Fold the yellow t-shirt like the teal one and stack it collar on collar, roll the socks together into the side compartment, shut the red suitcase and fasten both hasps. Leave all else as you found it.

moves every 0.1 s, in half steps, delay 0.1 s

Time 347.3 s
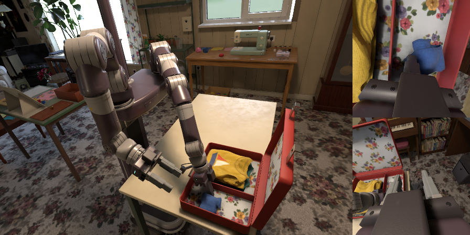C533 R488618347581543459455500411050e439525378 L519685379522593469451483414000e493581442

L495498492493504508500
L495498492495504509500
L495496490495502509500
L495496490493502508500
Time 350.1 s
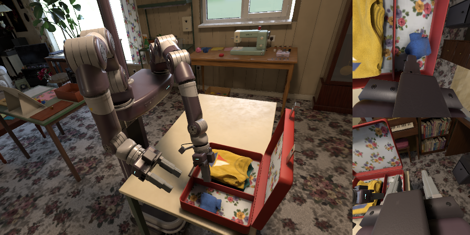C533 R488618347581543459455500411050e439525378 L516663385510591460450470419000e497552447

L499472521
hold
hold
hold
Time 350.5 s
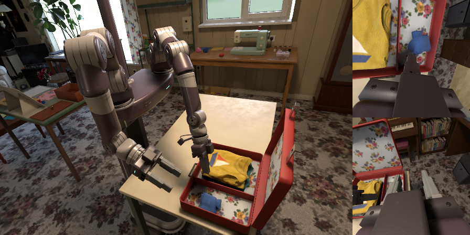C533 R488618347581543459455500411050e439525378 L516658388509591460450470419000e497549449

R512494507505504498530 L505494521502500501500
R528490512512508496500 L512490538
R536486517517510495500 L516486550503498503500
R542486519517512493500 L517486557505498504500
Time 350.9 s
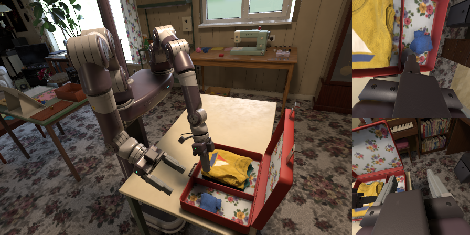C533 R491617347580543459452505412080e442524379 L517657392509592461450470419000e497548451

R546486519520514492500 L520486563505500504500
R551484518522516493500e524492515 L521486565505500504500e519476535
R555482520524516492500 L523484572507500505500
R558482523524516492500 L523482578507500505500
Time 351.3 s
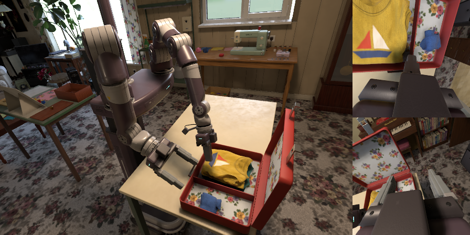C533 R502614351578546457444522420080e453519385 L522654405506593464451472417000e501542461

R563482525527518491500 L525482584506500506500
R565478526527520491500 L526480586506498506500
R567478526529520491500 L530480587507498505500
R569480527529520489500 L529480589509500505500
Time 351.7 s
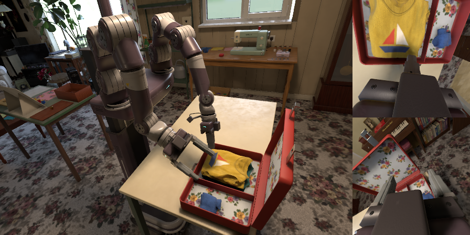C533 R514611355575549456437538433080e461515392 L527651420503594467453473416000e504537469

R571480528531520490500 L527480589508500507500
R571478528531520490500 L527480589508500507500
R571478528532520488500 L527480589509500505500
R571478528530520488500 L528480587509500505500
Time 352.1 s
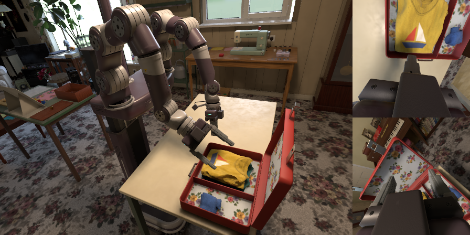C533 R529607361572554457431556453080e468511400 L533647438499596472454474415000e509531479

R571478526529520489500 L528482582507498505500
R570478525529520489500 L524482579507498505500
R567480526529518489500 L522482574507500505500
R565480526529518489500 L522484570507500505500
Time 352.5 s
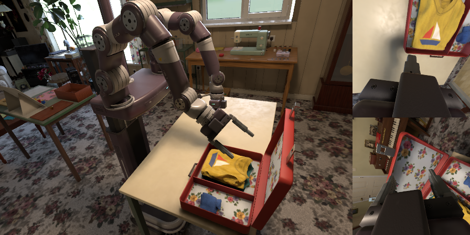C533 R546603367570558459431570481080e475509408 L539643457495597476455477414000e515525490

R561480524527518491500 L520486563507500505500
R560480522527518491500 L519486558507500505500
R556482520524516492500 L516488550505500504500
R553482519522514491500 L512490543
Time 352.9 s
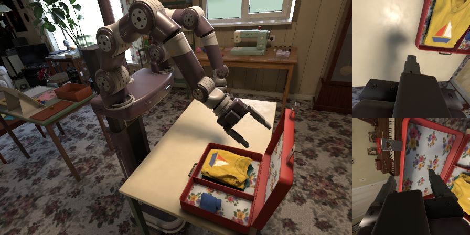C533 R559599372569562462435576505080e480510411 L544640470492598480456478413000e518523496

R546484519520512492500 L508492526504500501500
R543486518520512492500
R537488516517510493500
R531490513515508495500
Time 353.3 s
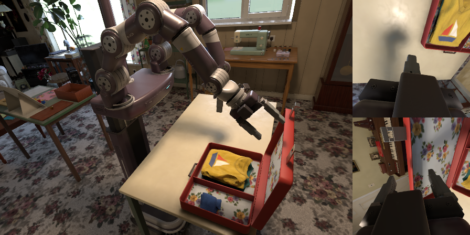C533 R569597376568564465440577523080e483511413 L545639474491598482456479412000e519522498

R518492509508506496500
hold
hold
R497496501
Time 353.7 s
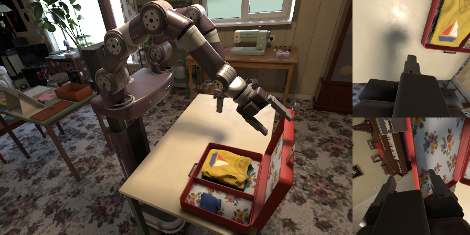C533 R573596377568564465442576529080e485512413 L545639474491598482456480412000e519522498

hold
hold
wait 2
R496498499
R497498497 L498500499
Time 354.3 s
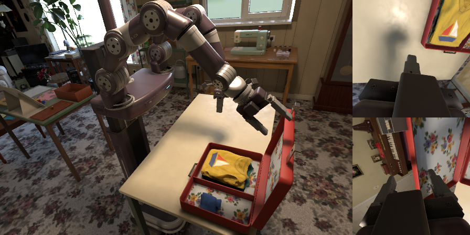C533 R573596377568564465442577528080e485512413 L545639474491598482456480412000e519522498

hold
hold
hold
R503508497
R508518495
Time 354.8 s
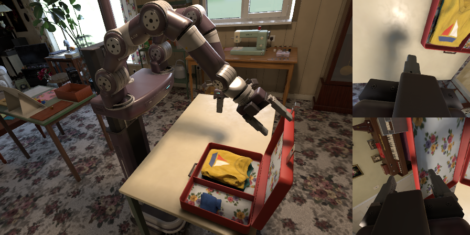C533 R573596377568564465442577528080e485512413 L545639474491598482456480412000e519522497

R516526491
R519532490
R521534489
R522536487
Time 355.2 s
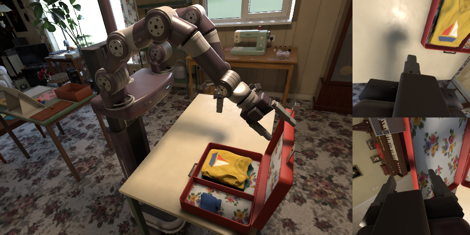C533 R577602375568564466442576529080e490519411 L545639474491598482456480412000e519522497

R522534487
R521532489
R518526492
R513522494
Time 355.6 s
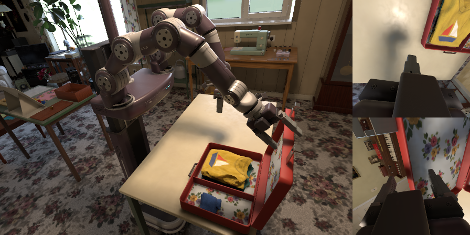C533 R582610372568565466442576529080e494527409 L545639474491598482456480412000e519522497

R506512496
hold
hold
hold
